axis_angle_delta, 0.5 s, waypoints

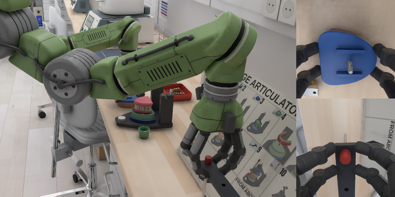R 437 -435 1011, 0 0 -100, 100 -1 0, 21, tips 18 -19 145, 18 19 145, -18 19 145, -18 -19 145. L 424 208 882, -1 -5 -100, -100 -4 1, 69, tips 19 44 146, 18 -41 147, -18 -41 146, -18 43 147. Base. Camera 150 -924 1396, 27 87 -41, 96 -28 4

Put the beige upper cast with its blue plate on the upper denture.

right position: 0.0 0.0 0.1; rotation: -0.99 -0.14 0.00 0.3; gripper: 0.6; thumb: 0.0 2.2 -1.0; index: 0.1 -3.3 -1.7; middle: 0.1 -3.5 -2.0; ring: 0.1 3.5 -2.0
left position: -0.1 -0.3 0.0; rotation: 0.38 -0.15 -0.91 1.8; gripper: 5.4; thumb: 0.0 -0.7 -0.1; index: 0.0 1.3 -0.2; middle: 0.0 1.3 -0.1; ring: 0.0 -1.4 -0.2
base: 0.0 0.0 0.0
